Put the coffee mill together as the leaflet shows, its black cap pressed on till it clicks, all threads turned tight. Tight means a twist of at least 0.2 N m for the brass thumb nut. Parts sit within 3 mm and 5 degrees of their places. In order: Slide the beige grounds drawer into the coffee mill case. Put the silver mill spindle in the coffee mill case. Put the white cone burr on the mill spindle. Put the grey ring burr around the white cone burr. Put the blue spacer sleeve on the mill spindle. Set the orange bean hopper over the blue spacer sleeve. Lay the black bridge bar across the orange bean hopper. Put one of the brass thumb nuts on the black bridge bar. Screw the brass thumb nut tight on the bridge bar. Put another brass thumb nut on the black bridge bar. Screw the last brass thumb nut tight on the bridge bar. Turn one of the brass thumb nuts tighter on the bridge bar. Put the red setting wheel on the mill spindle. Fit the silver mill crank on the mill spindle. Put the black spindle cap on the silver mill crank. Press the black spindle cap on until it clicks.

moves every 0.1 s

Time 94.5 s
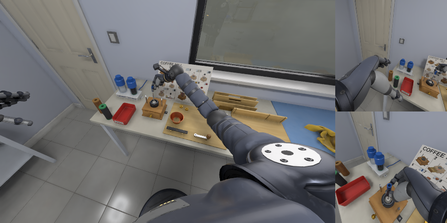C549 R477614400448584486475500597003t516534624i516558625m507545563r490543556l478542550e557601325 L383568313553565554550528418096t515512623i521394624m504394625r487393622l472396602e377595205 E476549

R499502500
hold
hold
hold
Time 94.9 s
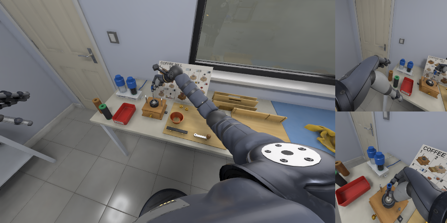C549 R476615400448584487475500597003t516534624i516558625m507545563r490543556l478542550e556602325 L383568313553565554550528418096t515512623i521394624m504394625r487393622l472396602e377595205 E476549

hold
R500501500
R500502500
R500503499
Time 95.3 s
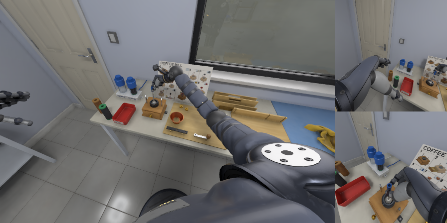C549 R476615400447584487475500597003t516534624i516558625m507545563r490543556l478542550e556602324 L383568313553565554550528418096t515512623i521394624m504394625r487393622l472396602e377595205 E476549

R500504499
R500505500
R500506500
R500505500
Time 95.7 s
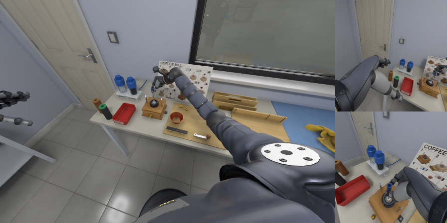C549 R476618400447584487475500597003t516534624i516558625m507545563r490543556l478542550e556603324 L383568313553565554550528418096t515512623i521394624m504394625r487393622l472396602e377595205 E476549

R500505500
R500505500
R500505500
R500505500
